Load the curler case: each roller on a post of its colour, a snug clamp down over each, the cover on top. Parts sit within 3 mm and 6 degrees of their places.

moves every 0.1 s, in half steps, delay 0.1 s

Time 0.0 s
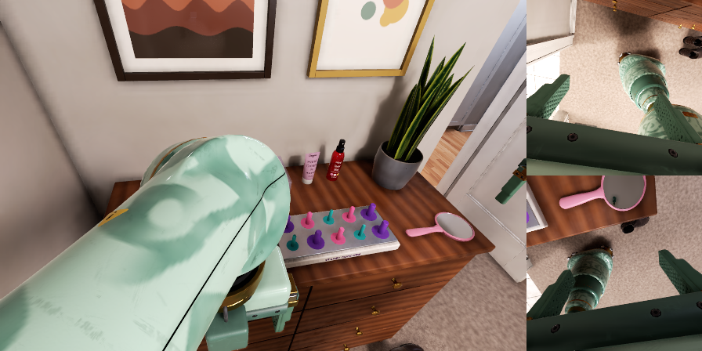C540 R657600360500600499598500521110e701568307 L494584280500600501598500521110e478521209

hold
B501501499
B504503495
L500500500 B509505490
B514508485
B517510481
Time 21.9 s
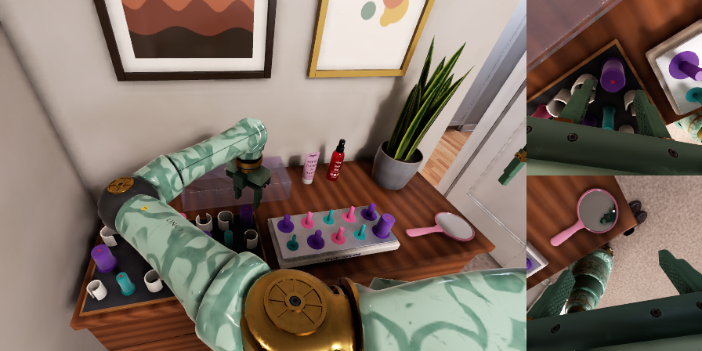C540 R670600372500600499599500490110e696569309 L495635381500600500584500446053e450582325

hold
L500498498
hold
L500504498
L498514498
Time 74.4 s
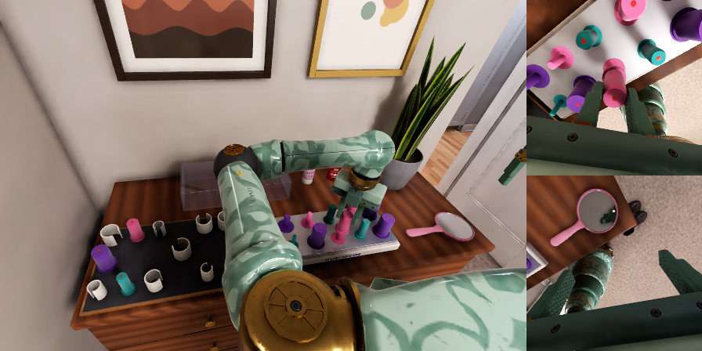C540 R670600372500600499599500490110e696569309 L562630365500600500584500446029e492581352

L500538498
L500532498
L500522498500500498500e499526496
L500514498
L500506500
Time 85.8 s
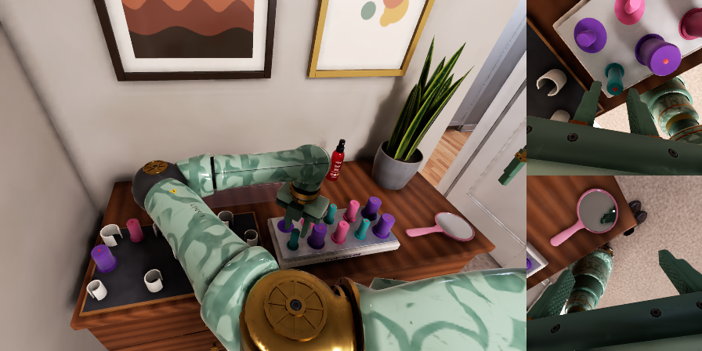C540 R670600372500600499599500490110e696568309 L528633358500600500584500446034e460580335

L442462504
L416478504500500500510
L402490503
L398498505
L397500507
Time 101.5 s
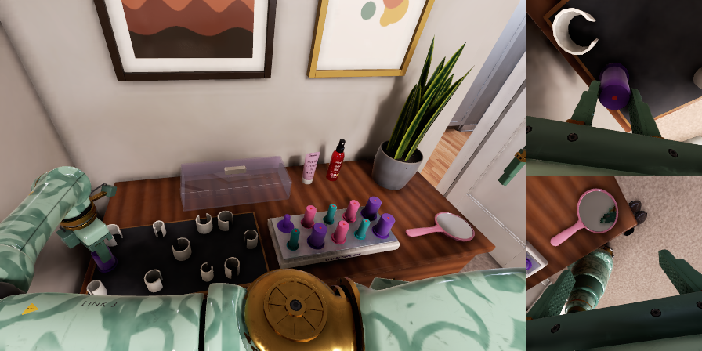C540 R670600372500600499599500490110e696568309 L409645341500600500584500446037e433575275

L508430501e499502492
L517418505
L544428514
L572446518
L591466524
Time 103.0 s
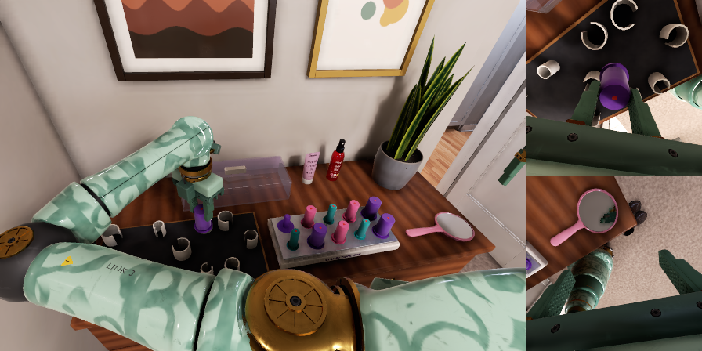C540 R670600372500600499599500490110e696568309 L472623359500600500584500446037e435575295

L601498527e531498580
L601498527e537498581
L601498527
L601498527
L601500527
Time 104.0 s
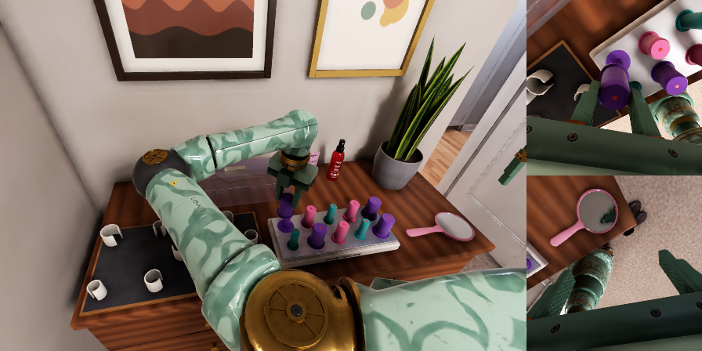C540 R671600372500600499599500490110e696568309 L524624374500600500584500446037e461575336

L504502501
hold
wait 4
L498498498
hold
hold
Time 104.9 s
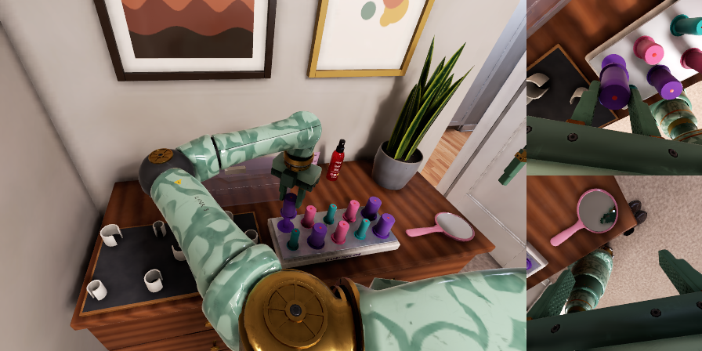C540 R670600372500600499599500490110e696568309 L525625374500600500584500446037e463576338

L498504498
L498510498
L498516498
L500522498
L500532498
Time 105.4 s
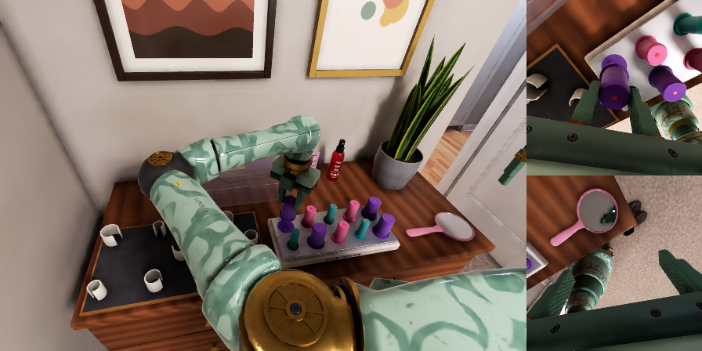C540 R670600372500600499599500490110e696568309 L524628374500600500584500446037e462577337

L500538498
L500536498
L500532498
L500524498
L500514498
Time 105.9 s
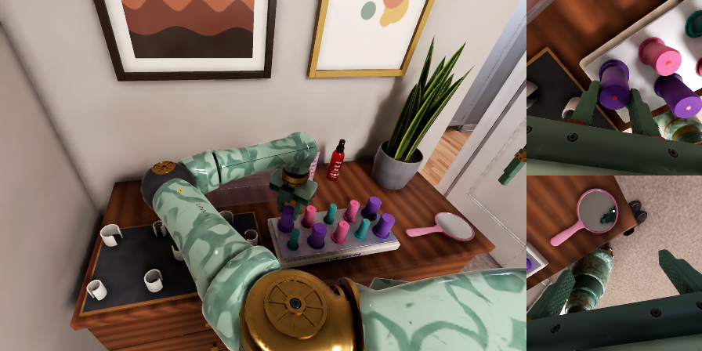C540 R670600372500600499599500490110e696568309 L524638374500600500584500446037e463582337

L500506498
hold
hold
L500500498500500500513
hold
hold
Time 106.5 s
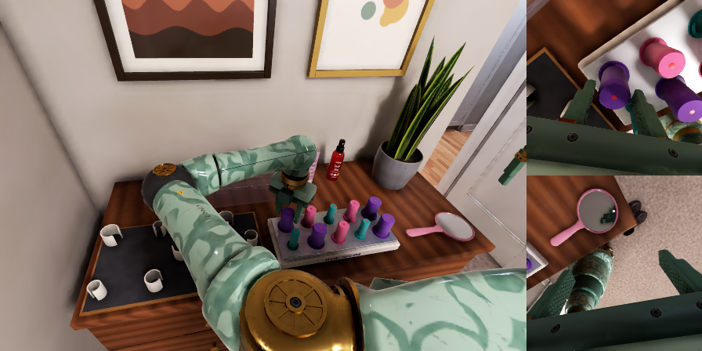C540 R670600372500600499599500490110e696568309 L525639374500600500584500446050e463583337

hold
L500488500
L500468500
L493450495
L478440488
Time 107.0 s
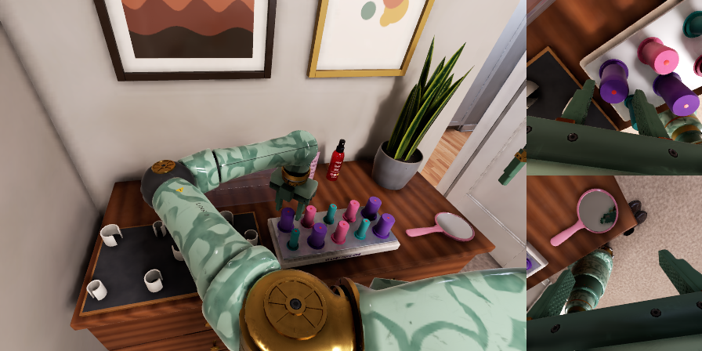C540 R670600372500600499599500490110e696568309 L524635374500600500584500446050e463582337

L457448480500506500500
L432466468500514500500
L419492462500518500500
L417518461498518500500
L432544468498514502500
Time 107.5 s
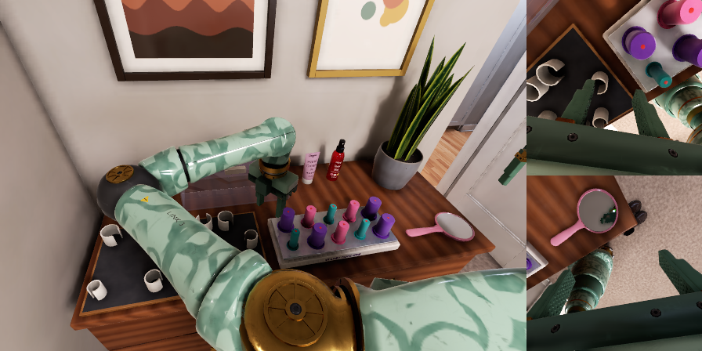C540 R670600372500600499599500490110e696568309 L508626366501600501578500437050e451576326

L455568478500508502500
L476570488
L489554494
L496532497
hold
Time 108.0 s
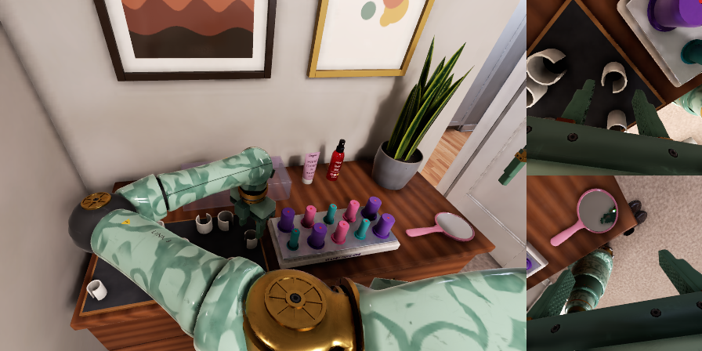C540 R670600372500600499599500490110e696568309 L499642362500600500575500433050e444582316

hold
hold
L500510498
L502520500
L502528500
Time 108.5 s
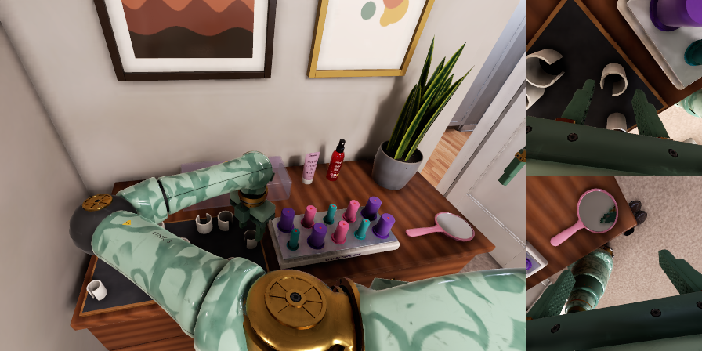C540 R670600372500600500599500490110e696568309 L499644362500600500575500433050e444583316

L500534500
L498530498
L500518498
L500508500500500498500
L500502500
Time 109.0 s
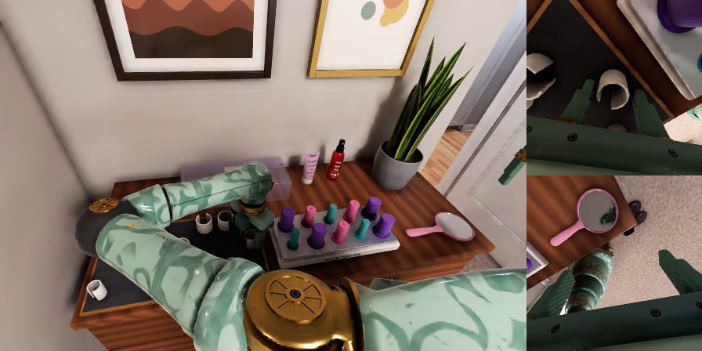C540 R670600372500600499599500490110e696568309 L499652362500600500575500433050e445586316

hold
L500498498500500500460
L500498500500500500460
L500500500500500500461
hold
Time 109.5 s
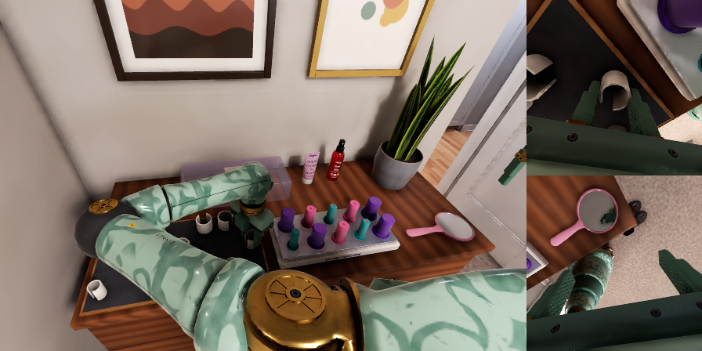C540 R670600372500600499599500490110e696568309 L499652362500600500575500433036e445586316

L500496498
L500478498
L500456500
L500430500
L504412501
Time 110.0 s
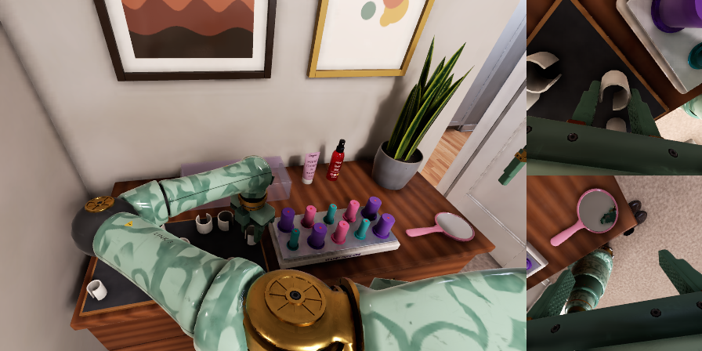C540 R670600372500600499599500490110e696568309 L500645362500600500575500433036e444584316

L525416508500500502500
L548432514
L573452523
L589470527
L597484529
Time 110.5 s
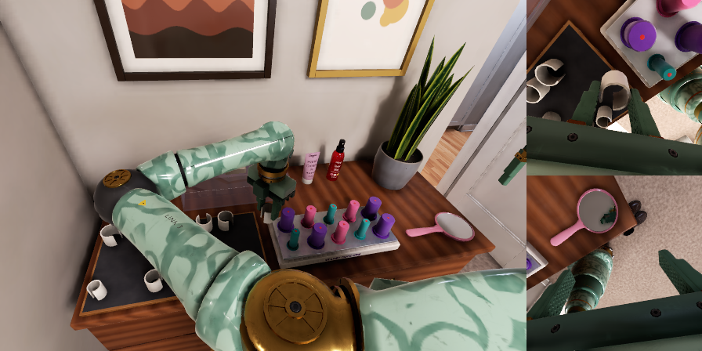C540 R670600372500600499599500490110e696568309 L512626366500600500575500433036e450578325

L598494529
L598498529
L598498529
L598500529
L598500529
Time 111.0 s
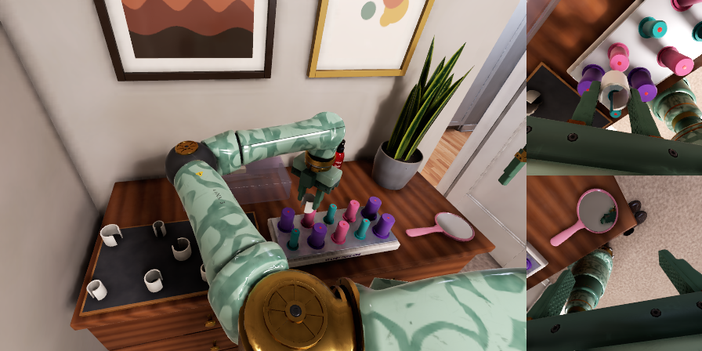C540 R670600372500600500599500490110e696568309 L540625375499600499575500433036e472575344

L598500529e591508536
L598502529
L597504529
L589504527
L568508520
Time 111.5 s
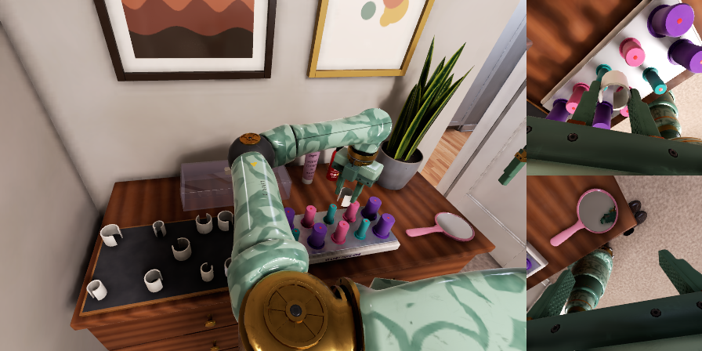C540 R670600372500600499599500490110e696568309 L567625383499600499575500433036e499576354

L543510511
L519508507
L504502503
hold
hold
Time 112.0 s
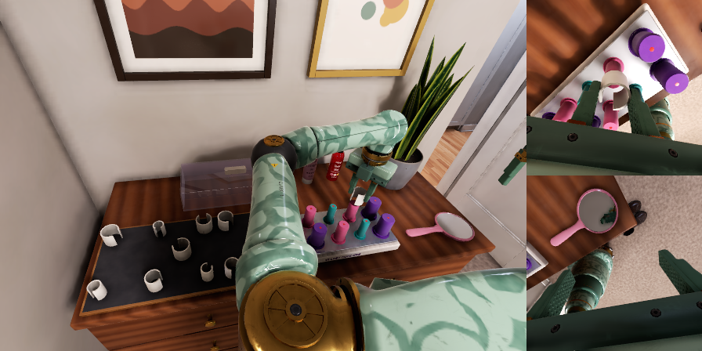C540 R670600372500600499599500490110e696568309 L575627385500600500575500433036e510577355

L498504498
L498510498
L498516500
L498522500
L500532498
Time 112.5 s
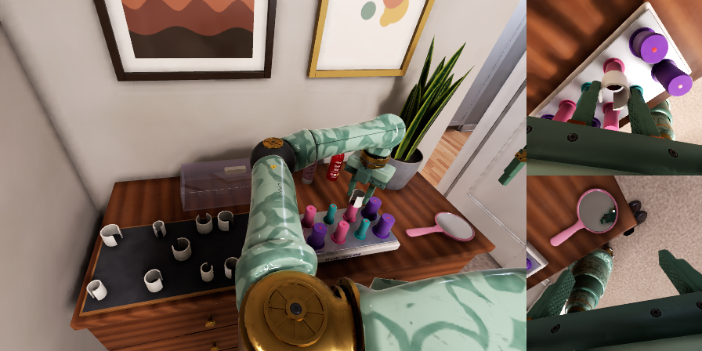C540 R670600372500600499599500490110e696568309 L574630385500600500575500433036e509578355

L500538498
L500550498
L500558498
L500554498
L500546498
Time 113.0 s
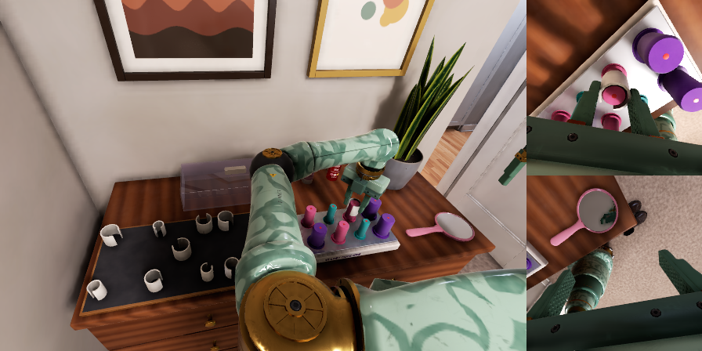C540 R670600372500600500599500490110e696568309 L574640385500600500575500434036e510584354

L500536498
L500528498
L500520498
hold
hold
L500512498
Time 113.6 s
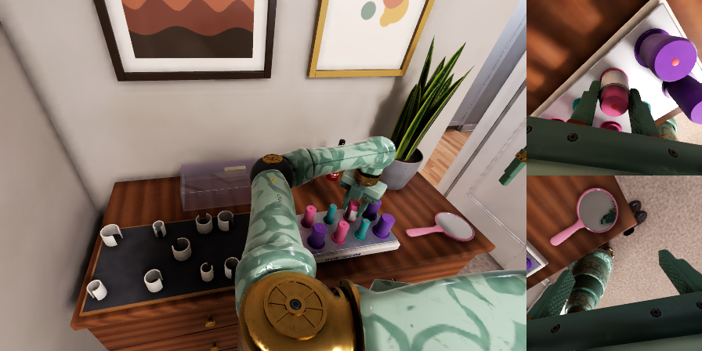C540 R670600372500600500599500490110e696568309 L574644385500600500575501434036e510587354

L500506498498500500513
hold
hold
L500498498
L500494498
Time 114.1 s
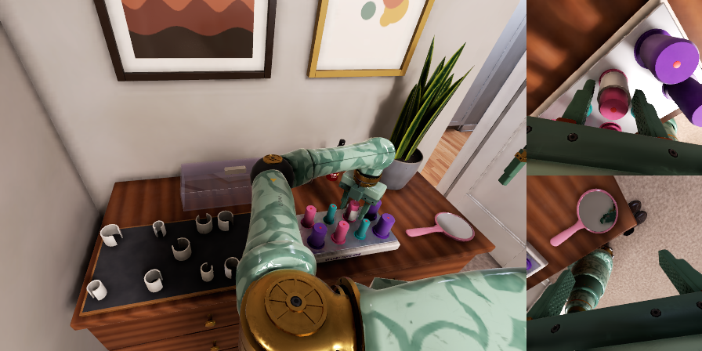C540 R670600372500600499599500490110e696568309 L575645385500600500575500434049e510588354

L500476500
L498456500
L494438497
L485430491
L461440479500492500500
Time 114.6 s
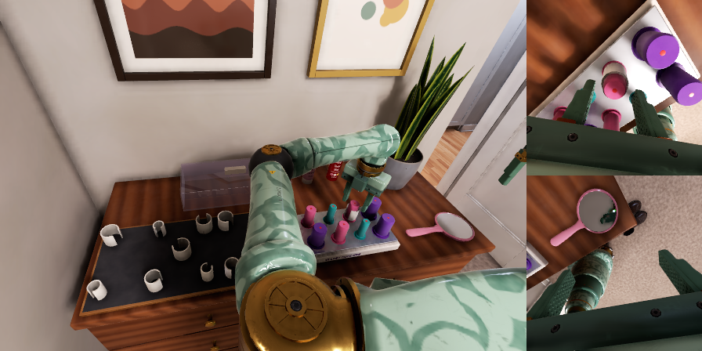C540 R670600372500600499599500490110e696568309 L574634385500600500575500434049e509582354

L435458466500484500503e428474494
L416476455500478500500
L409490452498474500500
L407496450498474502500
L407498450498474502500
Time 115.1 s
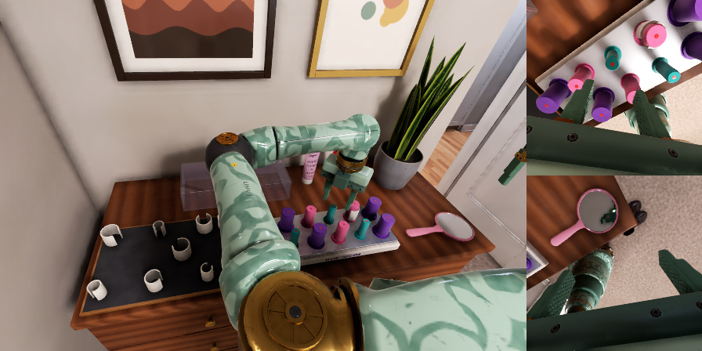C540 R670600372500600499599500490110e696568309 L554625375501600501585500448052e488574351

L405500449498474502500
L403502449498476502500
L405502449498476500500
L407502450498474500500
L407500450500474502500
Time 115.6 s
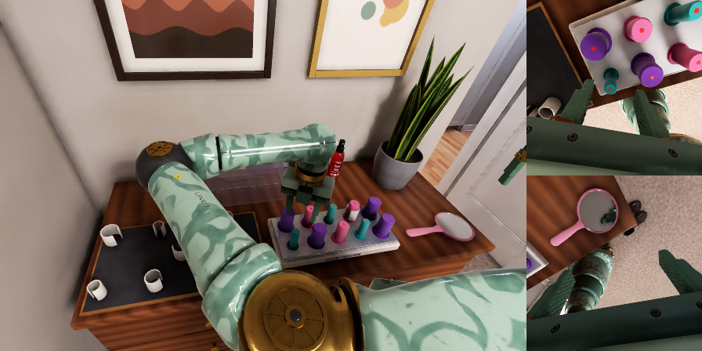C540 R670600372500600499599500490110e696569309 L528625361501600500595499470052e463572338

L405500449500476502500
L405500449498476502500
L407504452498474502500
L409516452498472500500
L415530453498472500500
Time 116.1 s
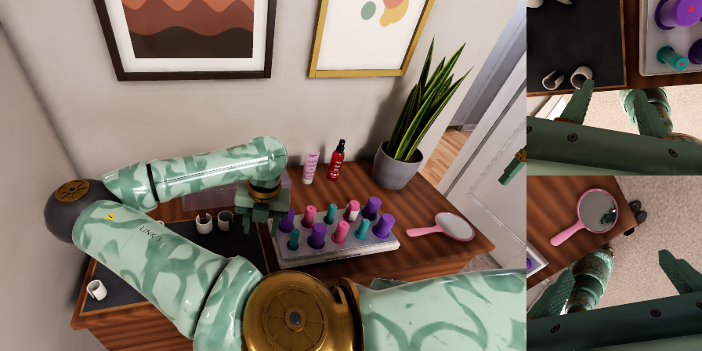C540 R670600372500600499599500490110e696569309 L503626347501600500600499493052e442573313

L431552462500480502500
L452568473500492502500
L474562487
L489544494
L496524497
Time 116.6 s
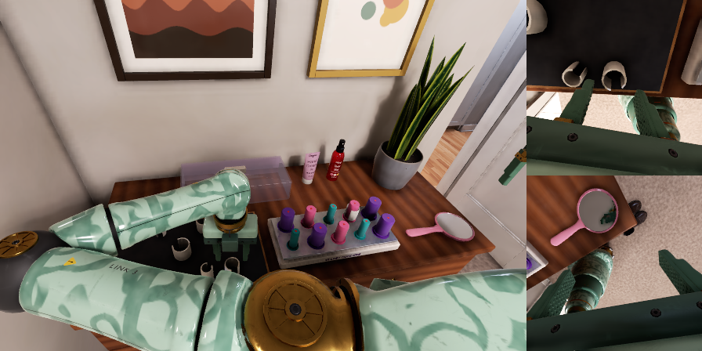C540 R670600372500600500599500490110e696569309 L489641340500600500600500505052e435576293

hold
hold
hold
L502508500
L504520499
L504528499
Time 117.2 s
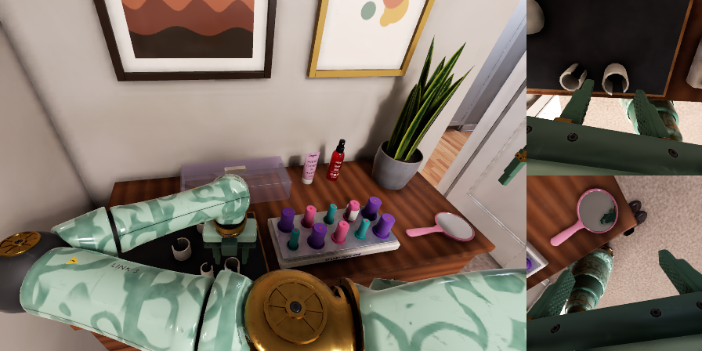C540 R670600372500600500599500490110e696568309 L489644340500600500600500505052e435577293

L502532500
L500528500
L500518498
L500508500
hold
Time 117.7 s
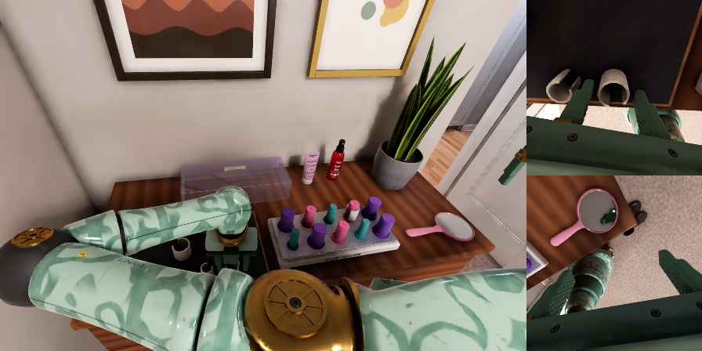C540 R670600372500600499599500490110e696569309 L489651339500600500600500505052e435578295

hold
L500498498500498500460
L500498498500498500460
L500500500500500500460
L500500500500500500490
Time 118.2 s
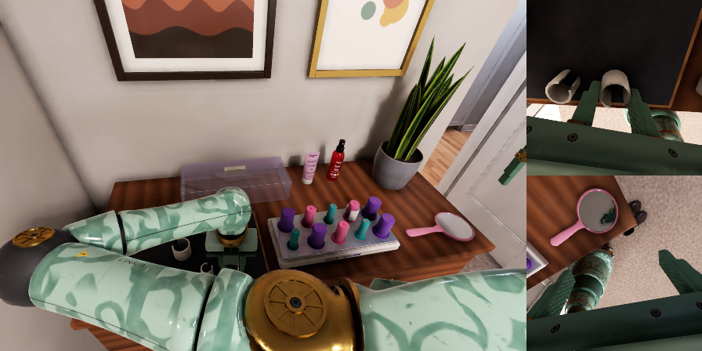C540 R670600372500600500599500490110e696568309 L489651340500600500600500506036e435578295

L500496500500500500490
L500480500500500500490
L498458498
L500432498
L504414501
L523418508
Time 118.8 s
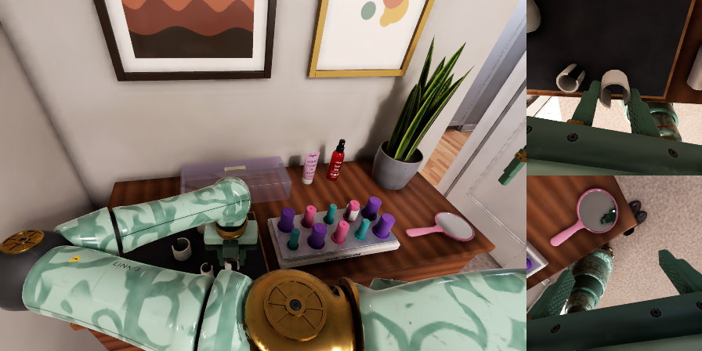C540 R670600372500600499599500490110e696569309 L489642340500600500600500506036e435577293

L546432516500502500500
L569452524500508500500
L586470529500512500500
L594484532500512500500e552484608
L596492533500510500500
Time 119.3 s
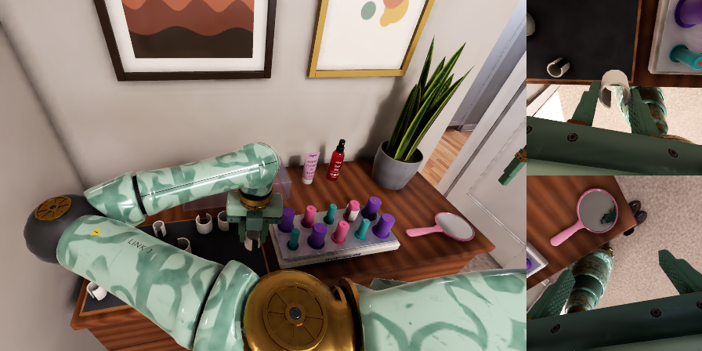C540 R670600372500600500599500490110e696568309 L504626345500600500600500501036e441574310

L596498533500510500500
L596500531500510498500
L596500533500510498500
L596500533500510498500
L598500533502512498500
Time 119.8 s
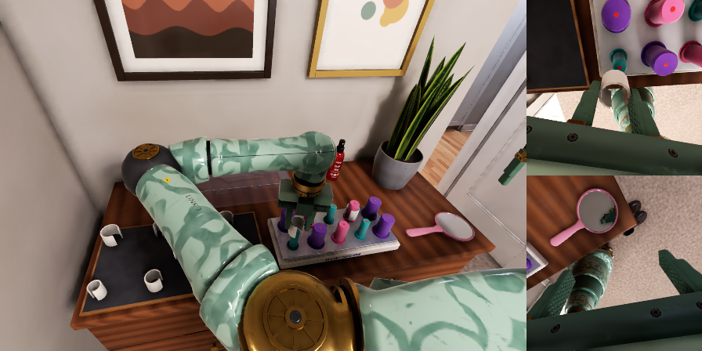C540 R670600372500600500599500490110e696568309 L530625354499600499600501491036e461571336

L596502533502512498500
L592504532500510498500
L586506529500510498500
L565508521e561516523
L542510513502502498500
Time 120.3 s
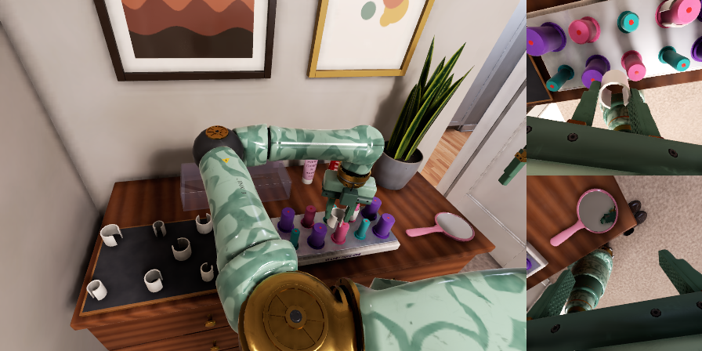C540 R670600372500600500599500490110e696568309 L556625363499600499598501481036e486570350

L519506507
hold
hold
hold
L500504498
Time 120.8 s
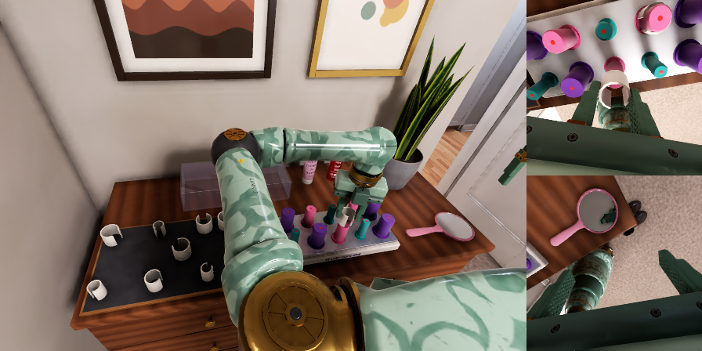C540 R670600372500600499599500490110e696568309 L562627365500600500598500480036e491572352

L502510498
L502516498
L500522500
L498530500
L500538498
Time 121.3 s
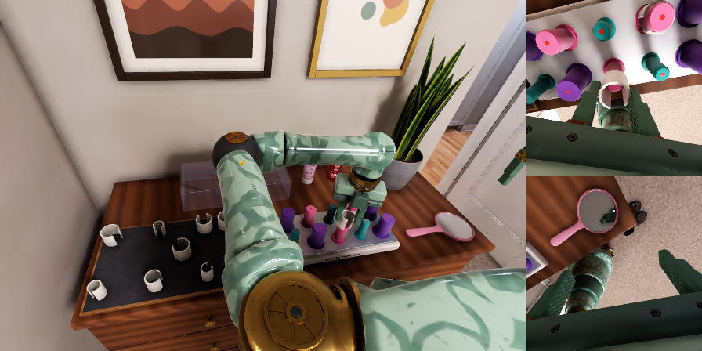C540 R670600372500600499599500490110e696568309 L562630365500600500598500480036e492575352

L500554500
L500562500
L500558500
L500550498
L500540498
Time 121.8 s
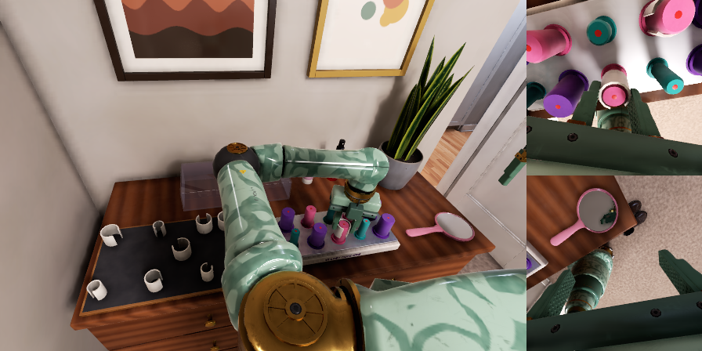C540 R670600372500600500599500490110e696568309 L562640365499600500598501480036e492581352

L500530500498500498500
L500522500
hold
hold
L500514500
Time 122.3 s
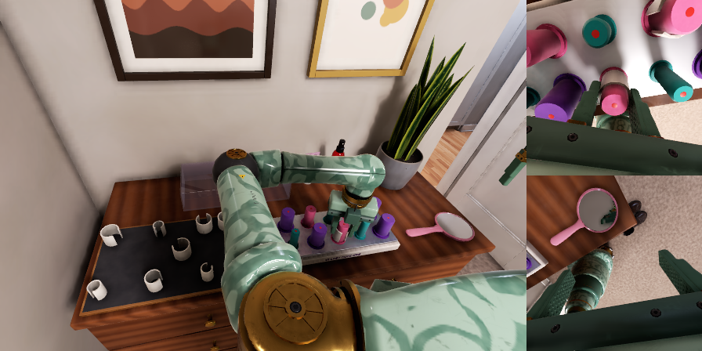C540 R670600372500600500599500490110e696568309 L562643365500600501598500480036e491584352

L500508500498500500513
L500506500
hold
L500498498
L500494498
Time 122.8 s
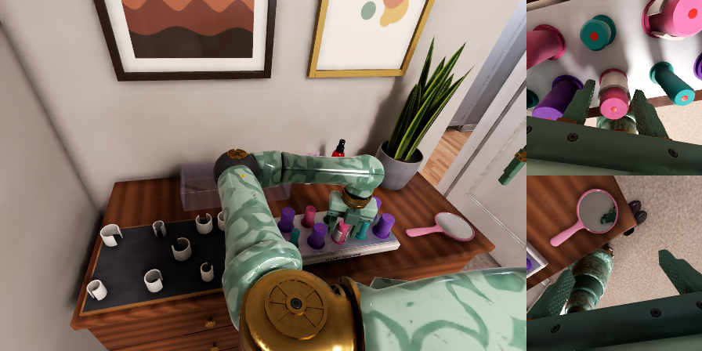C540 R670600372500600499599500490110e696568309 L562644365500600500598500480049e491584352

L500476500
L500456500
L498438498e500462502
L496428499e498456502
L487442502500498502500e490462498
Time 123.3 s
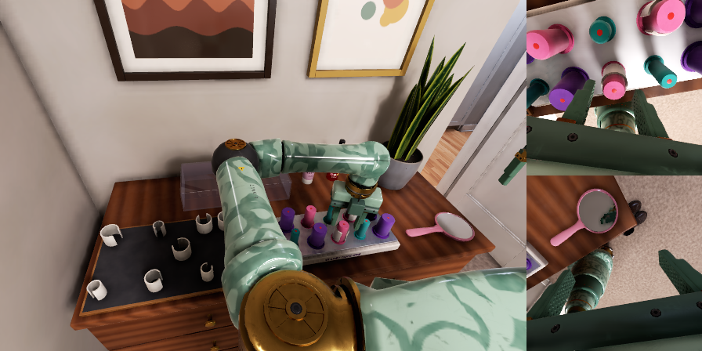C540 R670600372500600499599500490110e696568309 L562633365501600500598499480049e491578352

L473464503500492502500
L452482506500482500500
L434494509500472500510
L419498510500464500500
L412498513500464500500
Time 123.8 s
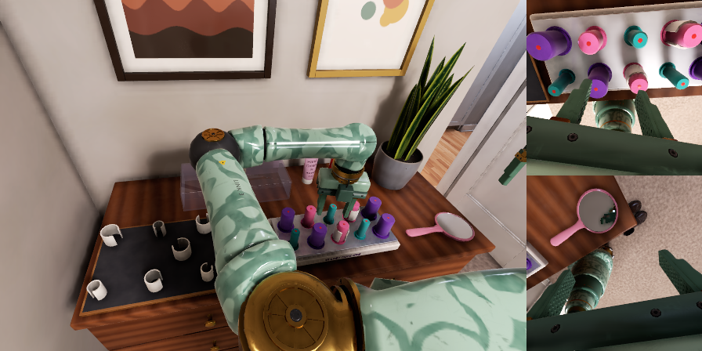C540 R670600372500600499599500490110e696568309 L550626367500600500600500497059e482571349

L410498513500464502500
L412500513500464502500
L412500513500464500500
L410500513500464500500
L410500513500464502500
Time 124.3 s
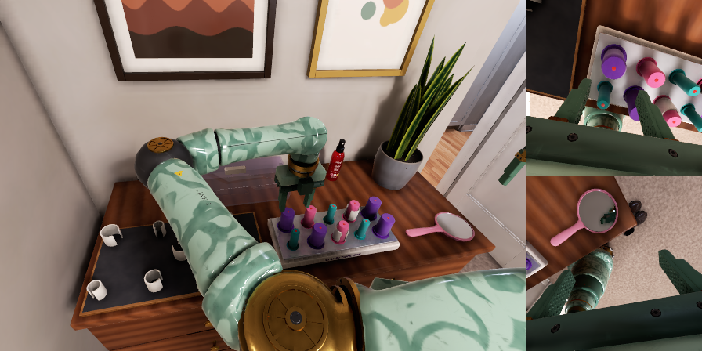C540 R670600372500600499599500490110e696568309 L525626371501600500595499532059e463570338

L412500513500464502500
L412500513500464500500
L410498513500464500500
L410498513500464502500
L414500514500464502500
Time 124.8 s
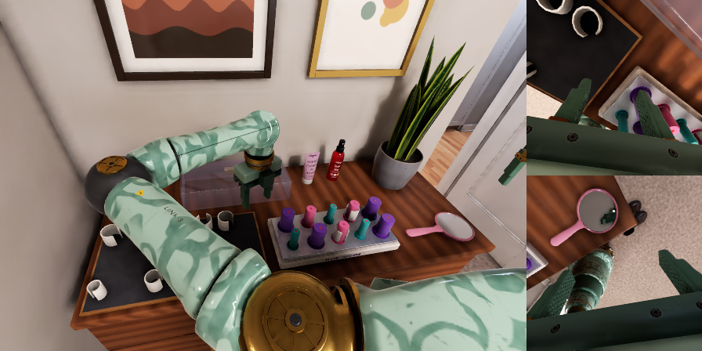C540 R670600372500600500599500490110e696568309 L500626374501600500578500562059e450571324

L423508513500468500500
L433522511500470500500
L452550506500480502500
L469572505502490502500
L483566503502496500500
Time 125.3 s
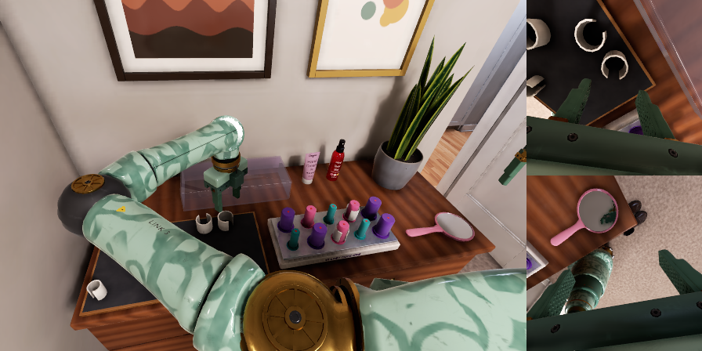C540 R670600372500600500599500490110e696568309 L482634377500600499559500580059e444573316

L494546499
L500522498
hold
hold
hold
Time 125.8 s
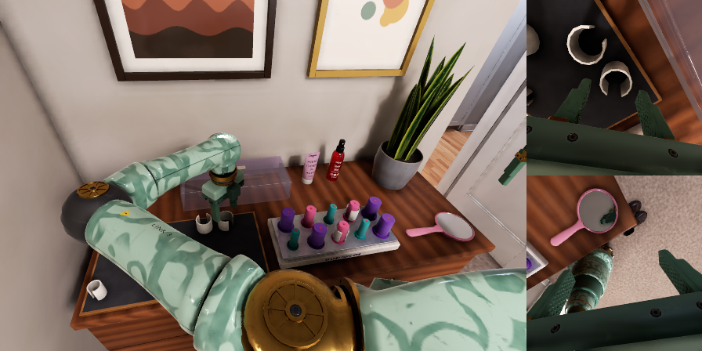C540 R670600372500600500599500490110e696568309 L480643377500600500559500581059e444577316

L500508502
L501520504
L502530502
L500532500
L500526498
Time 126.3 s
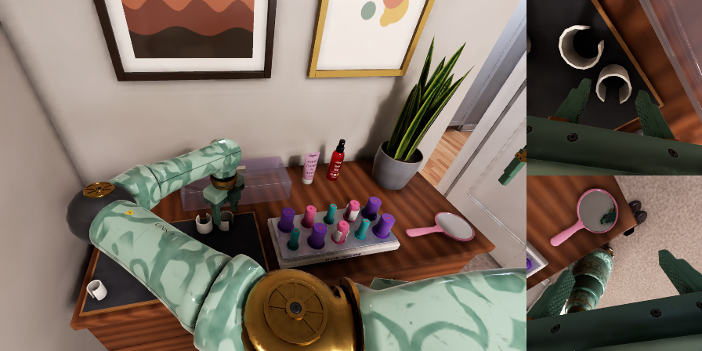C540 R670600372500600499599500490110e696568309 L480648378500600500559500581059e445578317

L500518498
L500510500
hold
hold
L500498498500500500460
L500498498500500500460
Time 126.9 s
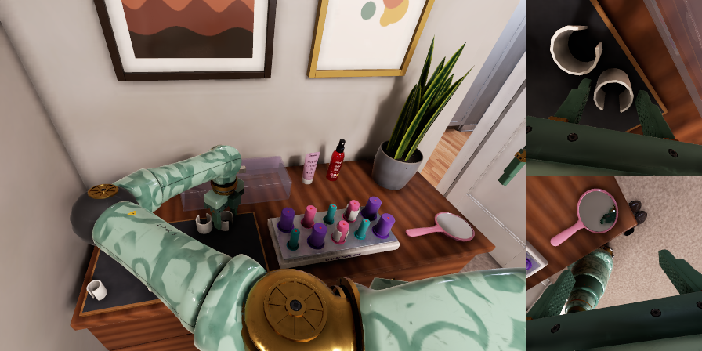C540 R670600372500600499599500490110e696568309 L480652378500600500559500581059e445580318

L500498498500500500460
L500500500500500500490
L500496500500500500490
L500478498500500500490
L500454498
